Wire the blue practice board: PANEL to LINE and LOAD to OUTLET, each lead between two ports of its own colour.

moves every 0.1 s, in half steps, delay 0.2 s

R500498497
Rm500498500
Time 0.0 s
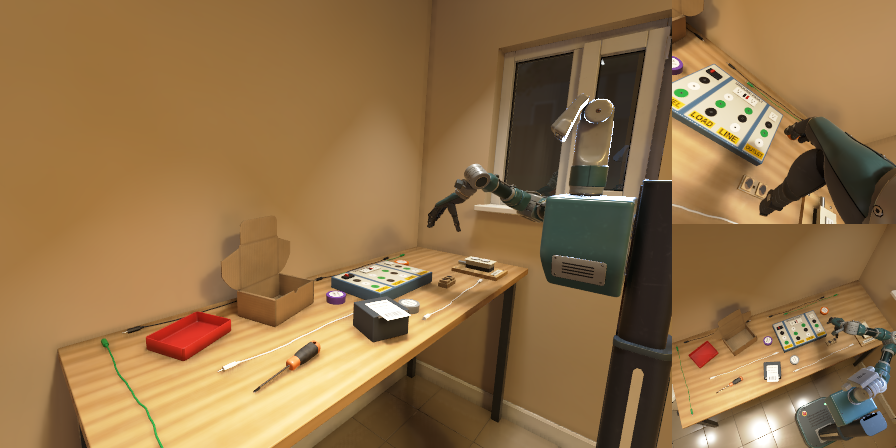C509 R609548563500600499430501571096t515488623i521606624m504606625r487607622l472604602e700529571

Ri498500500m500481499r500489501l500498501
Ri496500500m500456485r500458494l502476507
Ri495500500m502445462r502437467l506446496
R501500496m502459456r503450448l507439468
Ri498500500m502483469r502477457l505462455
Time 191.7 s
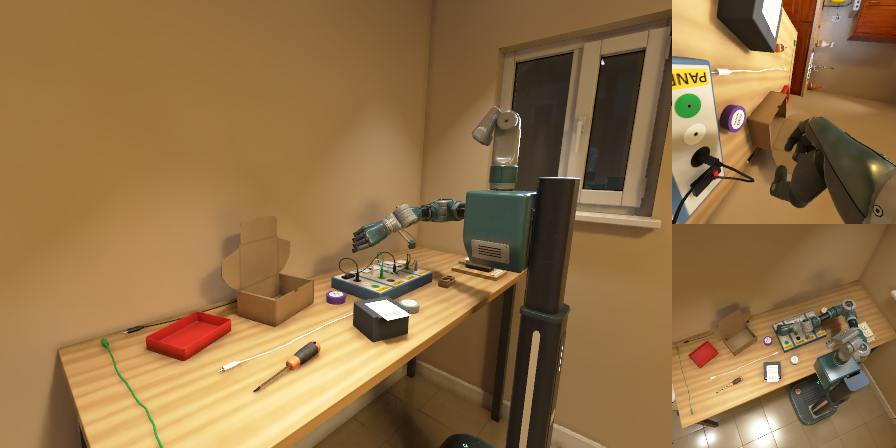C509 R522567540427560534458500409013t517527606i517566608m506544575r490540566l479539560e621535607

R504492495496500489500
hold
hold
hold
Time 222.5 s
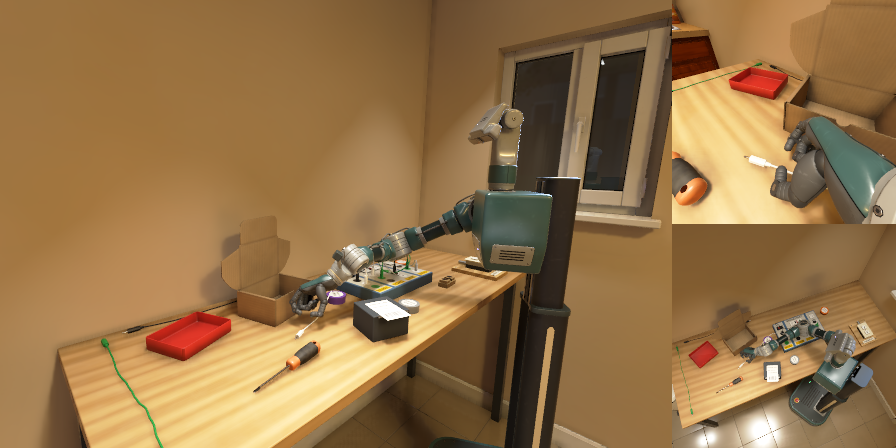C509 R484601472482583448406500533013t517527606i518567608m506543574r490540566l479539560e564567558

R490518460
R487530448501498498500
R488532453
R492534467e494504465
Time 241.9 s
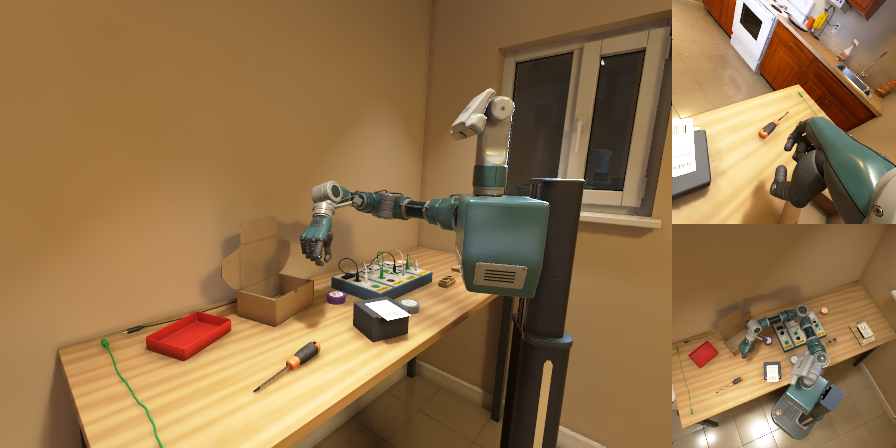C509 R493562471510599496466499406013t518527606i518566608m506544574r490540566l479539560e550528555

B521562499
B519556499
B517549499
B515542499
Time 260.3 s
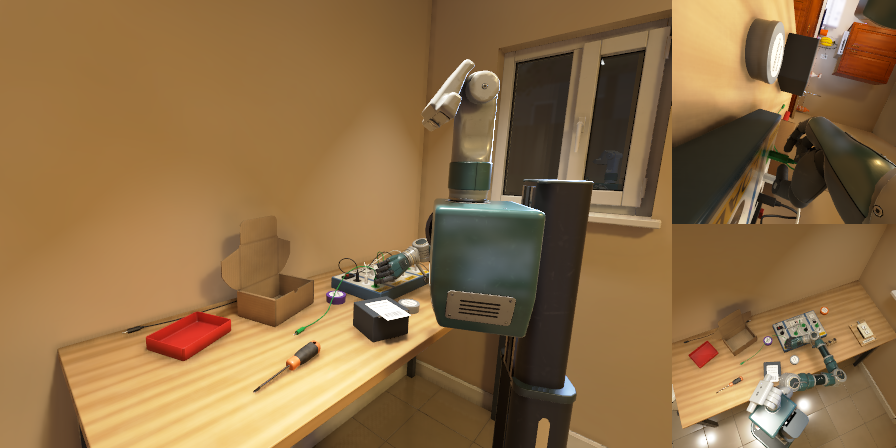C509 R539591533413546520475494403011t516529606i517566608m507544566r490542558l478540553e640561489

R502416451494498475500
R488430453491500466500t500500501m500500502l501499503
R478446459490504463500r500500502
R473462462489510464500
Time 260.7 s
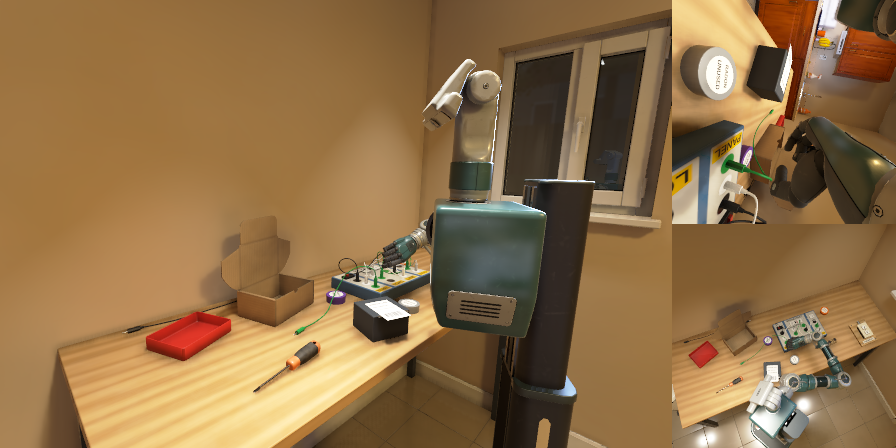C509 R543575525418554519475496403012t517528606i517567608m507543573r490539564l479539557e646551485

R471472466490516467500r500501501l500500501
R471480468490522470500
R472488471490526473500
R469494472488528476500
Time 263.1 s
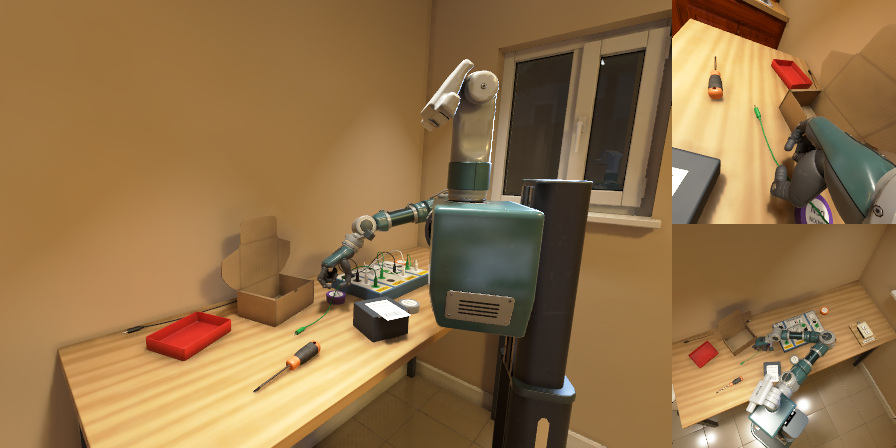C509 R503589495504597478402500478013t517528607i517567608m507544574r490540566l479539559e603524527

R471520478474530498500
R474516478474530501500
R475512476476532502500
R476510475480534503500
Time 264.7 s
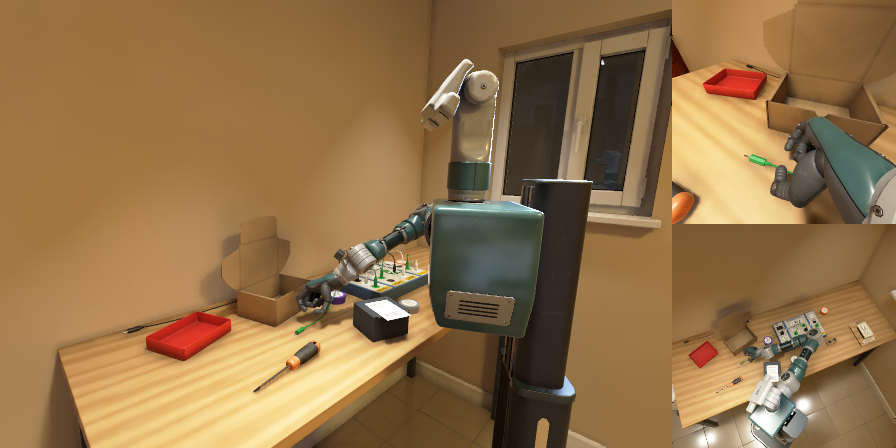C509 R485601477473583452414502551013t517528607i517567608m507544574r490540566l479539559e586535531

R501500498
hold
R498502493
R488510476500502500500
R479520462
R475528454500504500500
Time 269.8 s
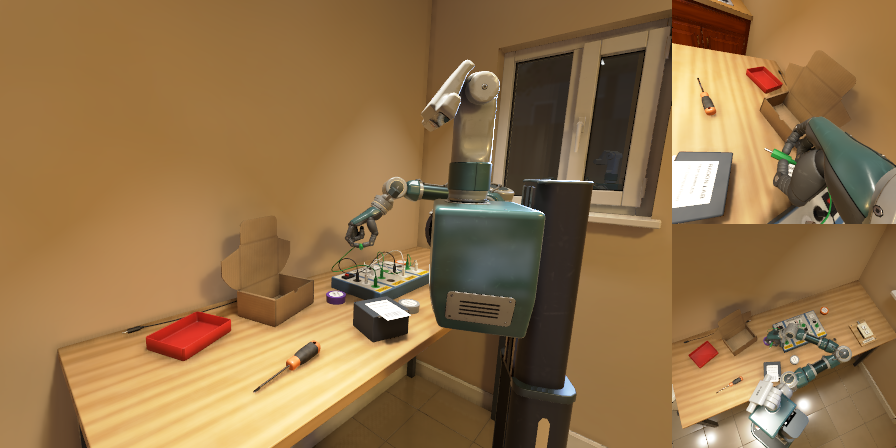C509 R526556502500598480400499498000t518536606i519558607m507545562r490543555l478542550e630518510

R592466541526468502500
R584472551528468503500
R573476560526470505500
R560482570526470505500
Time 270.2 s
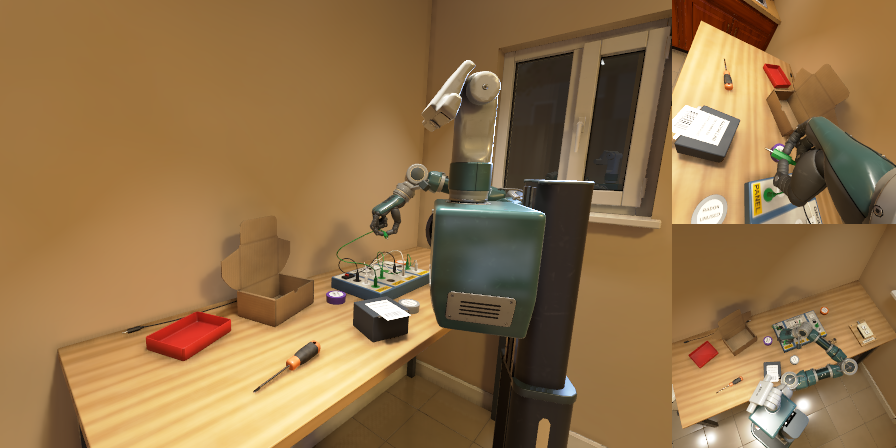C509 R545548511499600499403498477000t518536606i519558607m507545562r490543555l478542550e642522498

R549488577525470506500
R537494588526468509500
R526498592524470511500t502515492i503485490
R515504599525470514500t502512494i503488492
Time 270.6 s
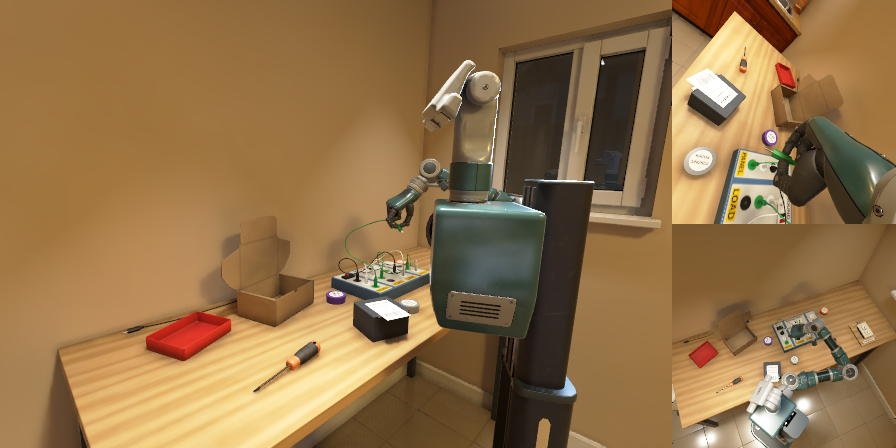C509 R557544527491598516410499457000t518536606i519558607m507545562r490543555l478542550e645528493

R509510602525470514500t501508496i502491494m500501499
R501518606525472516500t501506497i502492495
R497524608525476516500t501508497
R491534608527484520500t501510495i502490493m500500501
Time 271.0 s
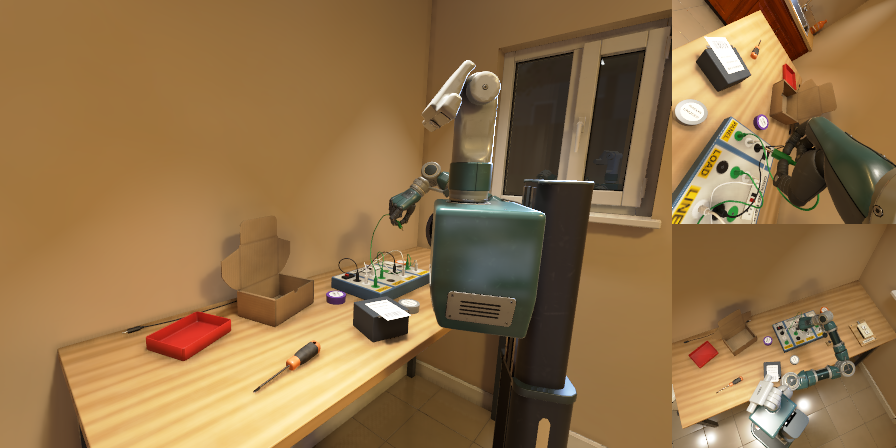C509 R559545548476593529421498439000t518536606i519558607m507545562r490543555l478542550e642533498

R489544604528488523500t501512494i502488492
R489558592529494524500t501514493i501487491
R489570577530498527500t502515492i501485490
R492588557528500526500t502517490i501484488
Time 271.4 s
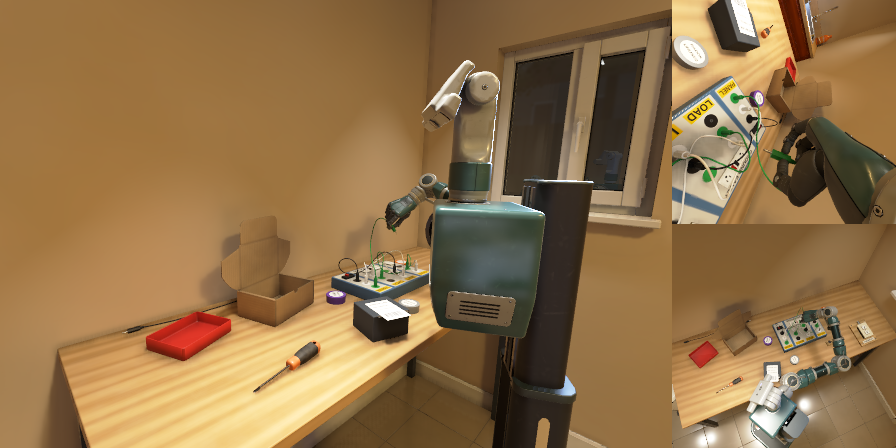C509 R557553570459581541428498430001t518536606i521558607m507546563r490543555l478542550e635537505

R496602539525500524500
R498606519518500516500
R498600506511500508500i503484489
R498580499
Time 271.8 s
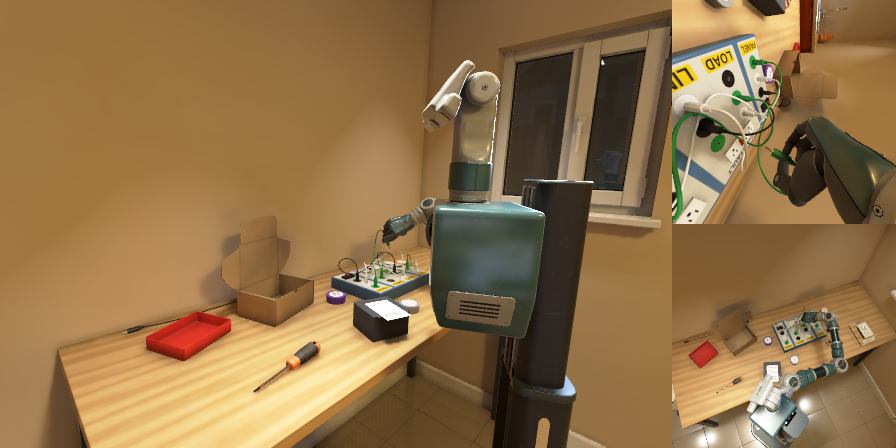C509 R555570582446565554429498430000t518537606i519558607m507546563r490543555l478542550e634547504

R498560496t502515492i503485490
R500534497t501514492i502487492
Rt501510495i502490495m500500499
Rt501509496i501492496
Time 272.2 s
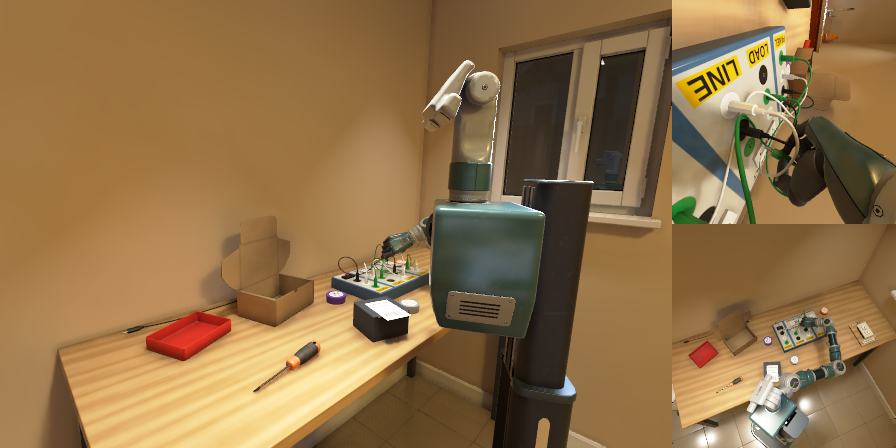C509 R555585582444562556429499430000t518537606i519558607m507546563r490543555l478542550e633555501

R500498497500500500500t500508496
hold
Rt501508496m500500501
R497498498
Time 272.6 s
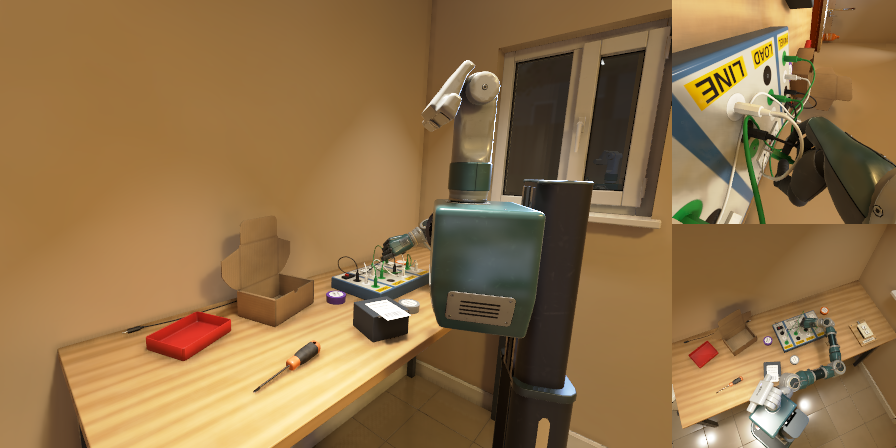C509 R555586582445562556429499430000t518536606i519558608m507546562r490543555l478542550e633556501

R497500498504500505500
R498504496512500514500
R500510497519500522500
R500510497522500524500
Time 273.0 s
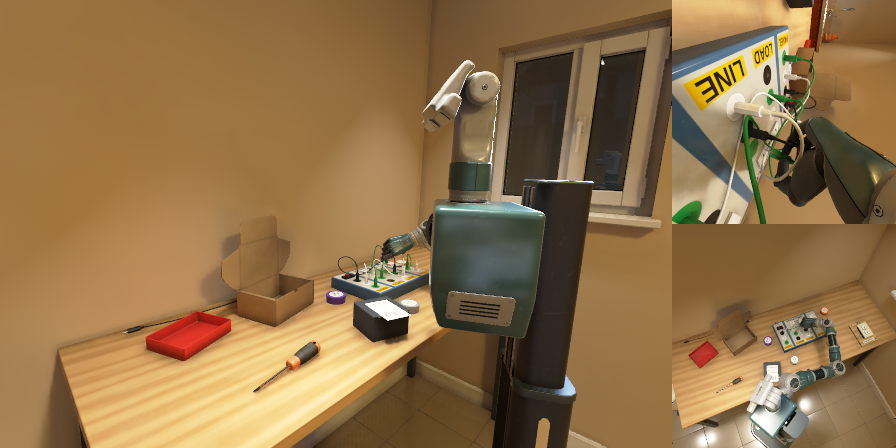C509 R555586583443560557429498430000t518536606i519558608m507546563r490543555l478542550e633556501

R498512496518500519500
R498514496513500512500
R498514496
R500514497t501509495i501491495
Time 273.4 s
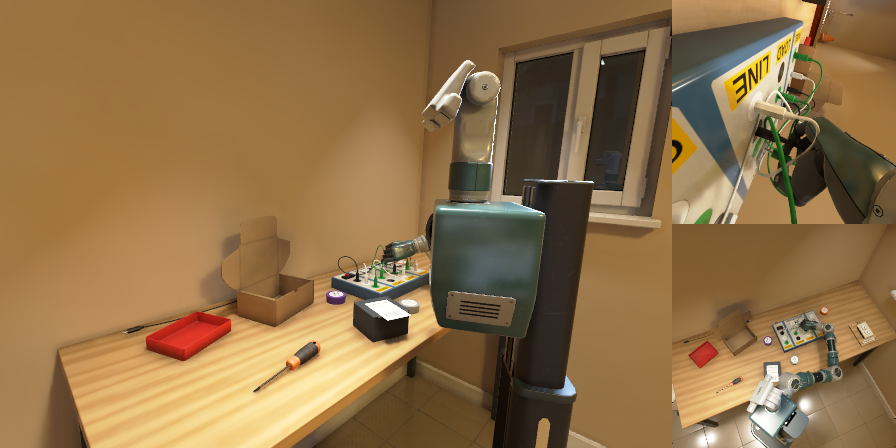C509 R555588583436543563429497430000t518536606i519558608m507546563r490543555l478542550e633566495

R500514497t501511494i501489494
R498516499t501513493i502488493
R500514497t502514492i503486492
R501510498t502516490i503485490
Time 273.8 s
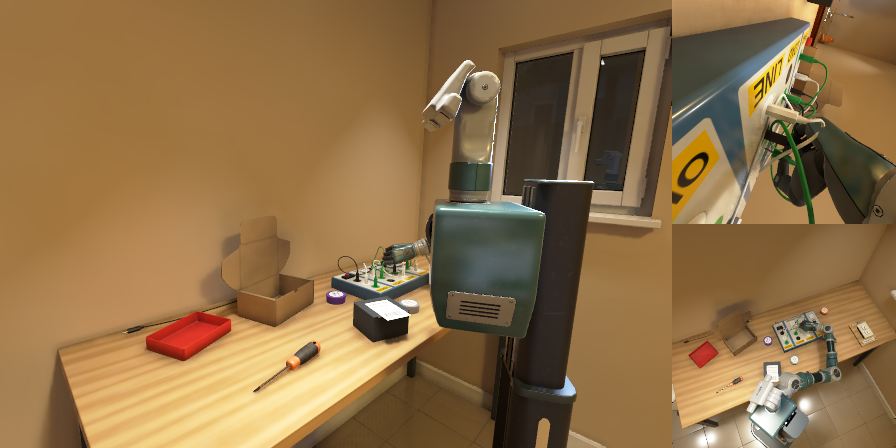C509 R554590583435542564429497430000t517537606i518558608m507546563r490543555l478542550e632569495

Rt503518489i504483489
hold
Rt503517490
hold
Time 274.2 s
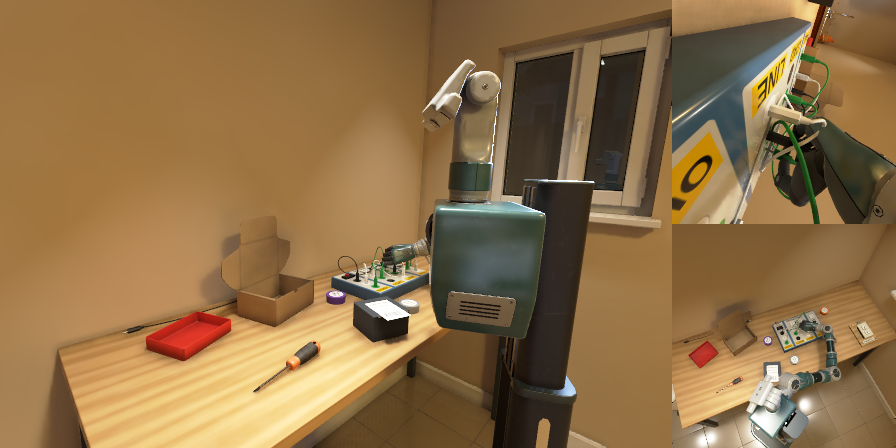C509 R554590583435542564429497430000t517537605i518558608m507546563r490543555l478542550e631569495

R502506497
R502498497
R502488497
R500482497
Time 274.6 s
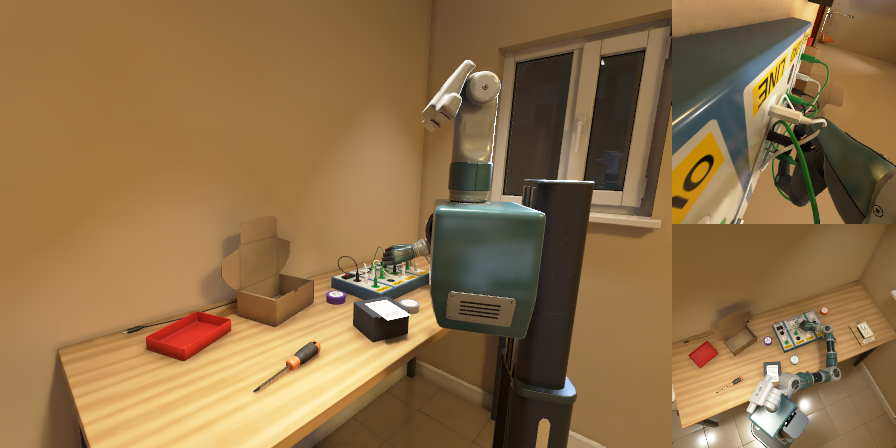C509 R554590583435542564429497430000t517537605i518558608m507546563r490543555l478542550e631569495

R500482497
Rt502513493i503487492
R500494497t501509496i502491495m500500499
Rt501508496
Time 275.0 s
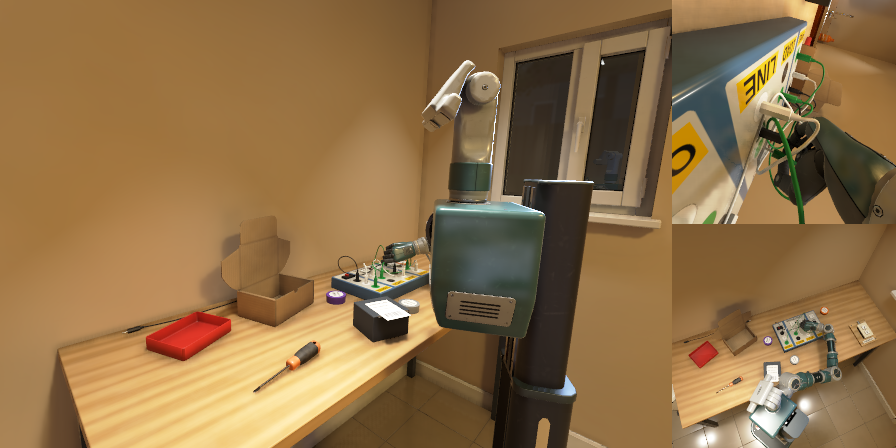C509 R555588583435542564429497430000t517537606i518558608m507546563r490543555l478542550e632568494

Ri502492496
hold
hold
hold
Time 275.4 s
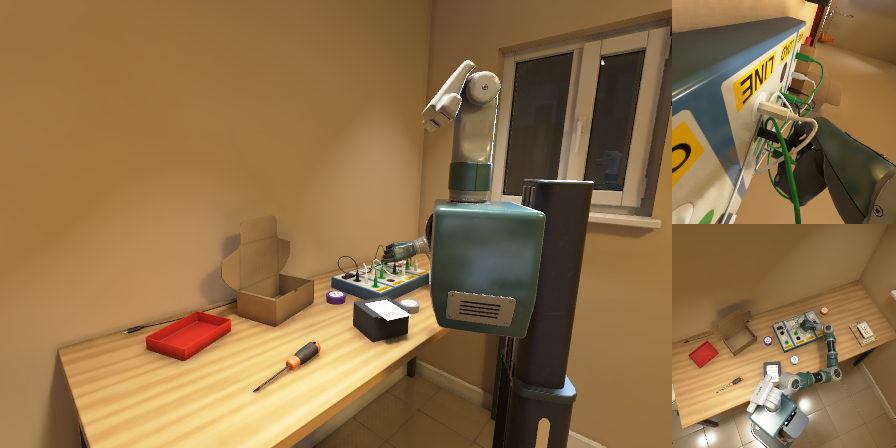C509 R555587582435541564429497430000t517537606i519558608m507546562r490543555l478542550e632568494

R496500499
hold
hold
hold
hold
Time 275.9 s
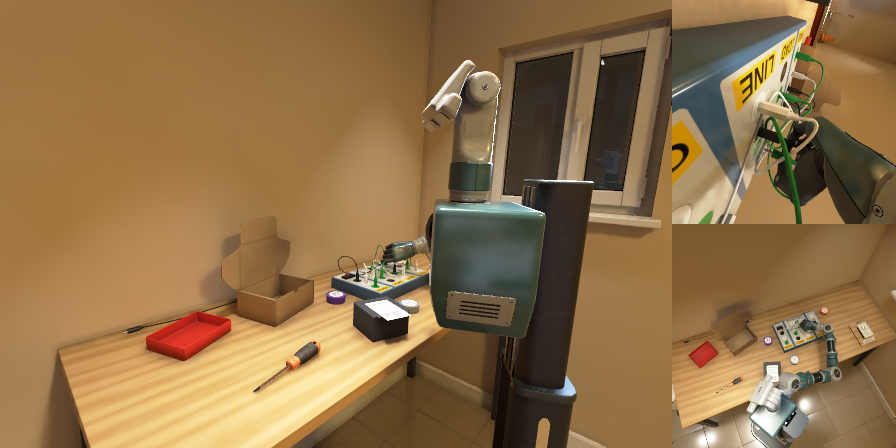C509 R554587583435541564429497430000t517537606i519558608m507546562r490543555l478542550e632568494

hold
R500506497
R502512497
R502514497
R500512497
R498512499
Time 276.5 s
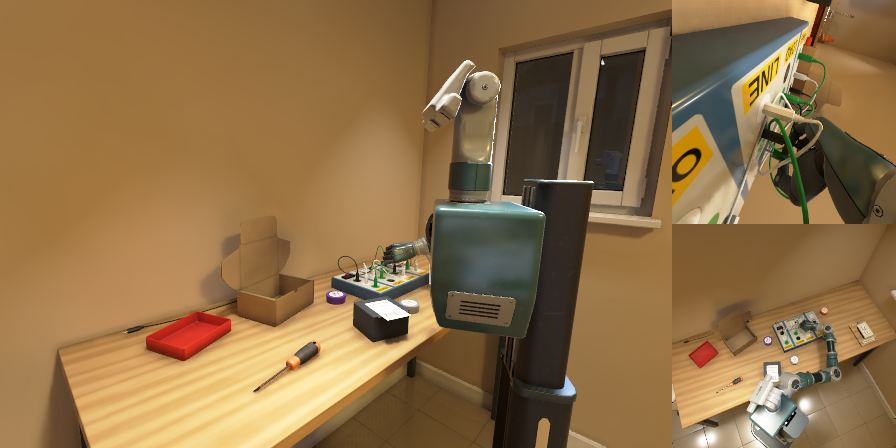C509 R555589583435541564429497430000t517537606i519558608m507546562r490543555l478542550e632568494

R498512499i501491495m500499501
Rt501511494i501489493
R501510498t502513493i502487492
R501508498502500501500t503514492i503486492
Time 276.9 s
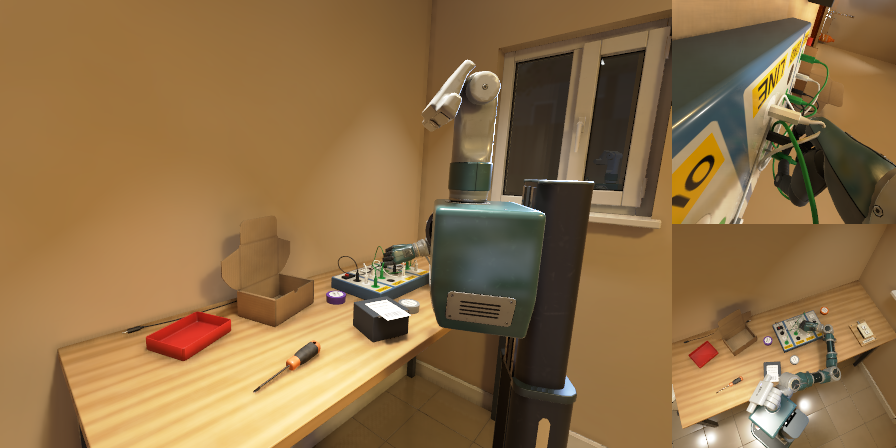C509 R554590582435542564429497430000t517537606i519558608m507545562r490543555l478542550e631569494

Rt503516490i504484490
Rt503518489i504483489
R501504496500500500500
R500504497496500495500
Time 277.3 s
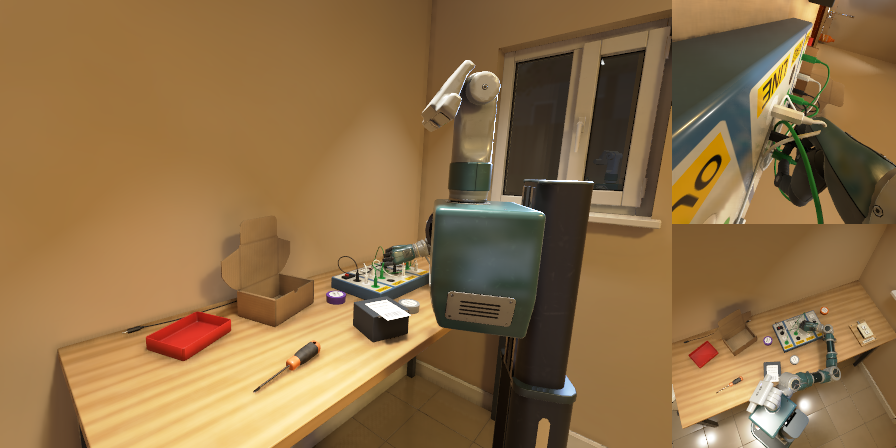C509 R555591583435542564429497430000t517537606i518558608m506545563r490543555l478542550e631569495

R500506497493500492500
R500506497492500491500
R500506497490500490500
R500504497490500490500
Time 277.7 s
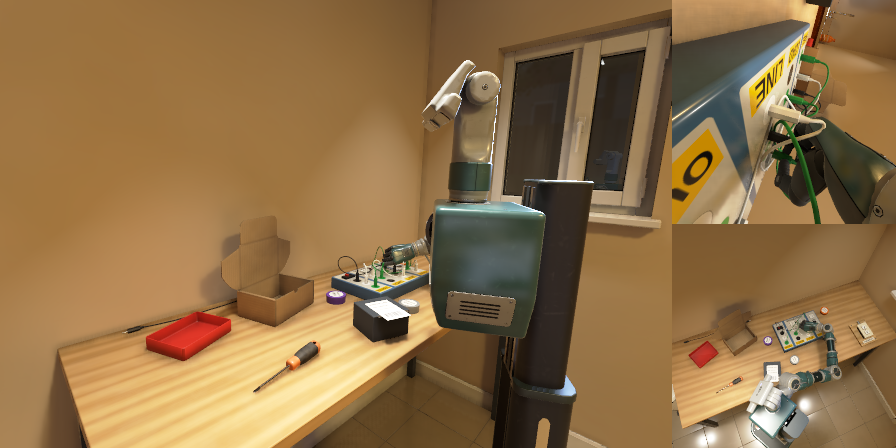C509 R555592583437547562429497430000t517537606i518558608m507545563r490543555l478542550e632567496

R500504497492500491500
hold
hold
hold
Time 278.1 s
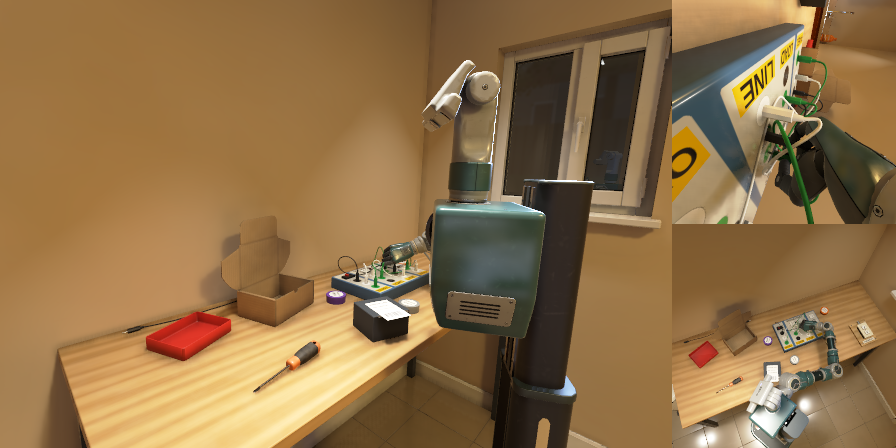C509 R555592583440554559429497430000t516537606i518558608m507545563r490543555l478542550e632563498

hold
R501508498497500498500t504521487i504480486
R502512497494500495500t505524483i506476482
R504518498495500494500t505525482i506476481
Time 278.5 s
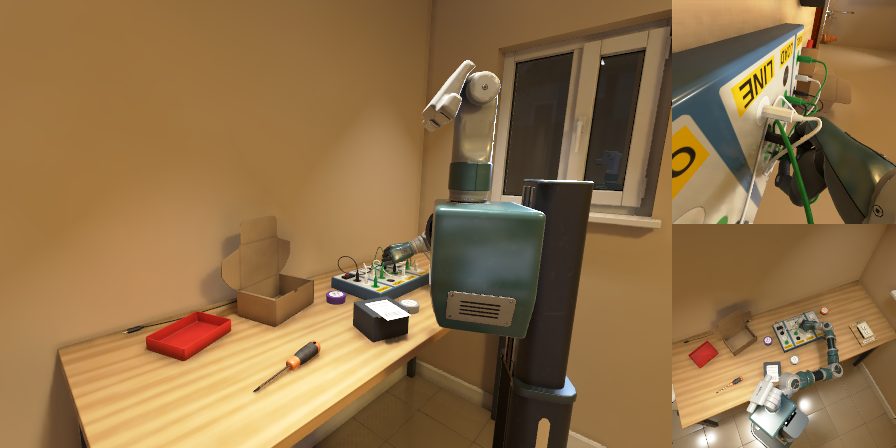C509 R555592583440554558429497430000t516537606i518558608m507545563r490543555l478542550e632563498

R505522496495500494500
R504526498
R503528500
hold
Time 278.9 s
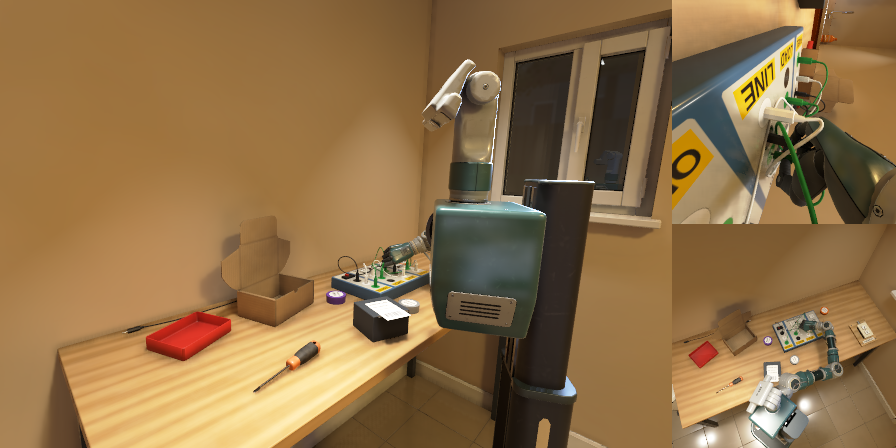C509 R555594582441558557429497429000t515538606i518559608m507545563r490543555l478542550e632562499

hold
hold
R500508500
R500500500
R498494499
